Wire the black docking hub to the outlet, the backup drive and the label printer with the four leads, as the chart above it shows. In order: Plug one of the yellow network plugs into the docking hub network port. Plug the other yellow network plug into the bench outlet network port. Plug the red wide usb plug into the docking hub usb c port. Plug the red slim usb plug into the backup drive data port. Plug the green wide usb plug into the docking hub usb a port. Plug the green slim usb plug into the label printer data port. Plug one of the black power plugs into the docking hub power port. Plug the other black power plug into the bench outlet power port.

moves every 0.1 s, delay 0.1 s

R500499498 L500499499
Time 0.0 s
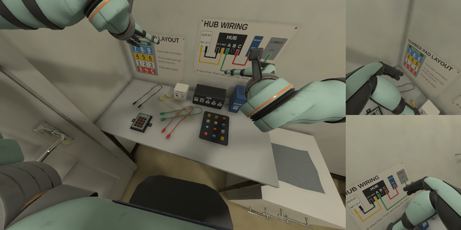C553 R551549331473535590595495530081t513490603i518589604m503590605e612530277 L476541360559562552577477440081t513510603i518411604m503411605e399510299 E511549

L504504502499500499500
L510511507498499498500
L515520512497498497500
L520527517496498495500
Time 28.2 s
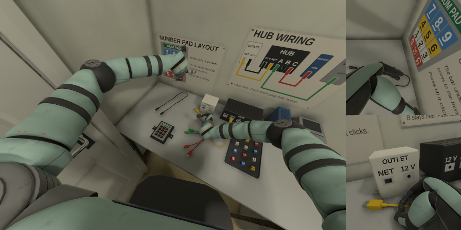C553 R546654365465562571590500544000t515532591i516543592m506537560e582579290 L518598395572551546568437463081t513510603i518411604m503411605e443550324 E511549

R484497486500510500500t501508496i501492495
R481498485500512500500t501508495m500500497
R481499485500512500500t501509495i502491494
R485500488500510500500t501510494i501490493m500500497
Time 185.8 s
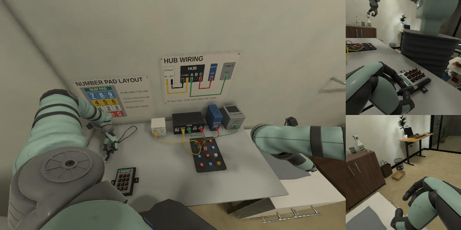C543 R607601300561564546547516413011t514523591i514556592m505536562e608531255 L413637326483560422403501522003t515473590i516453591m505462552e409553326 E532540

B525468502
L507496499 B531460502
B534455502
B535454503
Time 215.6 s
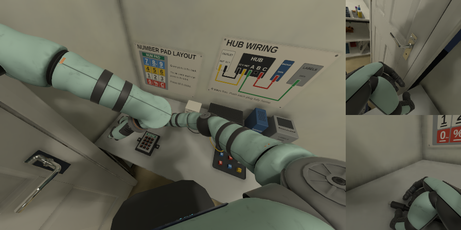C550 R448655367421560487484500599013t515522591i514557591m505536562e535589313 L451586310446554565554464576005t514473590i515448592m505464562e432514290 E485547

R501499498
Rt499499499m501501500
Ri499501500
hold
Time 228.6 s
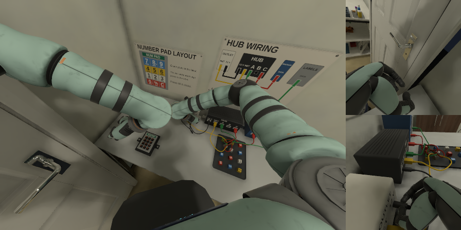C550 R535645364515574566580530447002t512529589i515549593m505538552e560563326 L451586309446554565554464576005t514473590i515448592m505464562e432514290 E485547

Rt501497500i500503500
Rt500496500i499504500
R500498499t500497500
hold
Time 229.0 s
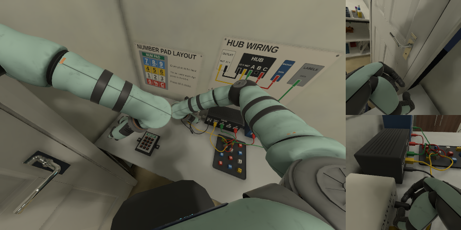C551 R535646364515574566579530447008t512525589i515552593m505538552e560563326 L451586309446554565554464576005t514473590i515448592m505464562e432514290 E485547

hold
R500498498
R500494496t501502500i500500499m500499504
R499490494t501502501i500499499m500499505
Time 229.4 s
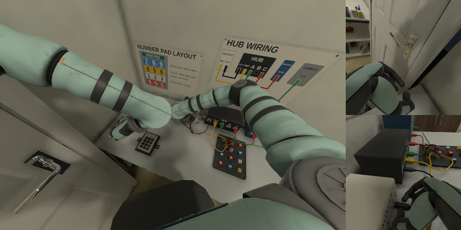C551 R535645364515574566580530447009t512524589i514553593m505538552e561562326 L451586309446554565554464576005t514473590i515448592m505464562e432514290 E485547

R499486492t502502501m500500505
R498483490m500500505
R498483489m500500505
R499485490i500499499m500500502
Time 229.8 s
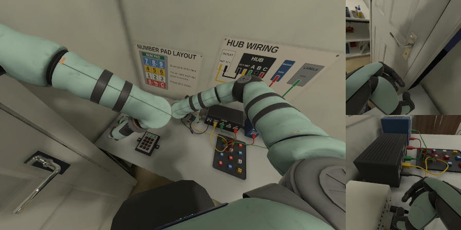C551 R535639361515574566580530448006t514526590i515553592m505537559e562557326 L451586309446554565554464576005t514473590i515448592m505464562e432514290 E485547

R498491494m500500502
hold
hold
R500498499m500500501
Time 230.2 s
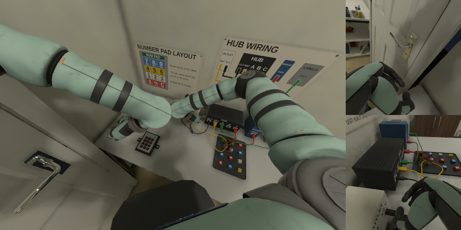C551 R534637359515574566579530447005t514527590i515552592m505537562e562555327 L451586309446554565554464576005t514473590i515448592m505464562e432514290 E485547

R500497498500499500500t500496500i500504500
R500493493500496498500t499490501i499510500
R499488488501492497500t499486501i498514500
R499485483502490496500t499486503i498516503
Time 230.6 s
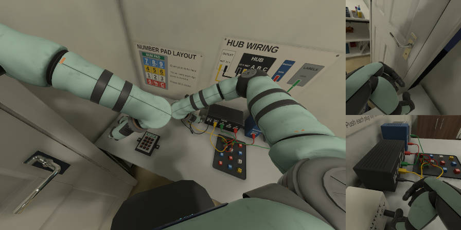C551 R534634356512573567583529453019t514518591i514561592m505537562e563553327 L451586309446554565554464576005t514473590i515448592m505464562e432514290 E485547

R500483479502488494500t499485507i499514507
R499482478502486493500
R499482476503484493500i500504503
R499483475503484493500
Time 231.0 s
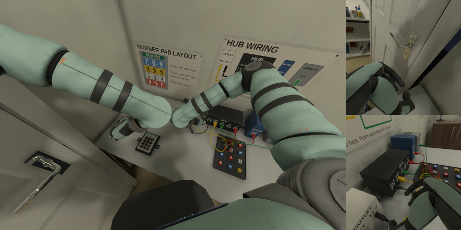C551 R534627347504570572594522474040t513503598i513575598m505537562e563546327 L451586309446554565554464576005t514473590i515448592m505464562e432514290 E485547

R499485476504484493500
R499486476504484494500
R499487476504485494500
R499489476505485495500
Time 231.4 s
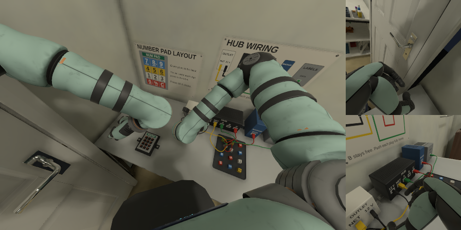C551 R533621337491565575599514499041t513503598i513575598m505537562e557541327 L451586309446554565554464576005t514473590i515448592m505464562e432514290 E485547

R499491476506484495500
R499492476506484495500
R499493476506484495500
R499495478506485496500
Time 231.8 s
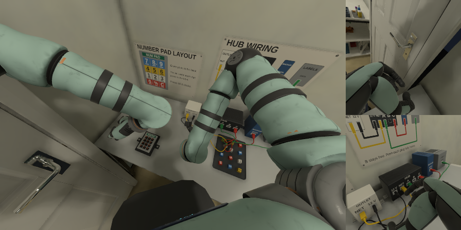C551 R533618326476560577597506525041t513503598i513575598m505537562e544540326 L451586309446554565554464576005t514473590i515448592m505464562e432514290 E485547

R499496480505487497500e466507494
R500497483504489498500
R500498488504492498500
R500498493502496499500
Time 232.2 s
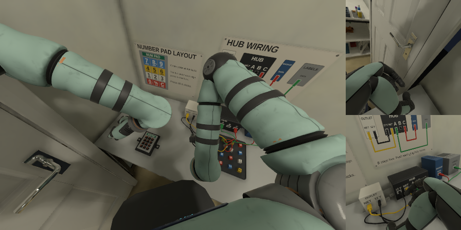C551 R532616319464555575590500543041t513503598i513575598m505537562e529542323 L451586309446554565554464576005t514473590i515448592m505464562e432514290 E485547

hold
hold
hold
hold
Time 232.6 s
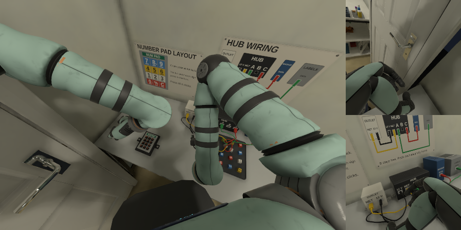C551 R532616319464555575590500543041t513503598i513575598m505537562e528542323 L451586309446554565554464576005t514473590i515448592m505464562e432514290 E485547

hold
R501500499
hold
hold
hold
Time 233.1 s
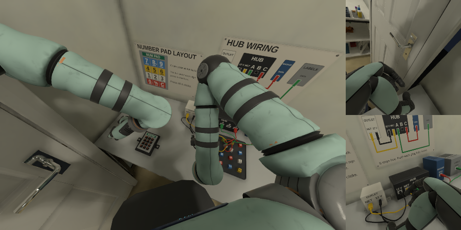C551 R533617319464555575590500543041t513503598i513575598m505537562e529543323 L451586309446554565554464576005t514473590i515448592m505464562e432514290 E485547

hold
hold
hold
hold
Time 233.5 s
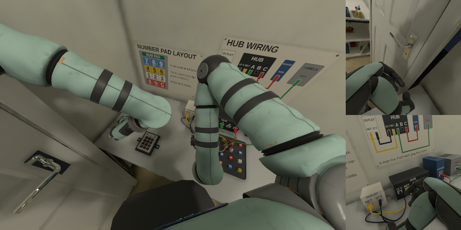C551 R533617319464555575590500543041t513503598i513575598m505537562e529543323 L451586309446554565554464576005t514473590i515448592m505464562e432514290 E485547

hold
hold
hold
hold
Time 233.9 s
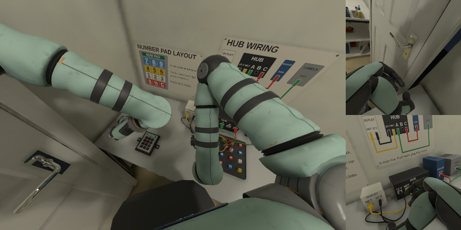C551 R533617319464555575590500543041t513503598i513575598m505537562e529543323 L451586309446554565554464576005t514473590i515448592m505464562e432514290 E485547

done
